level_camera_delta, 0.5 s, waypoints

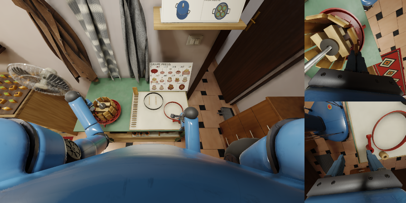R 219 760 225, 0 100 0, 3 0 100, 67. L -476 743 324, 0 100 0, -61 0 -79, 8. Base. Head 0 61. Camera 936, 0 87 49, 100 0 0

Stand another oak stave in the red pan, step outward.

R500500500500500502500 L501511501500500500492 B500500500 E497500
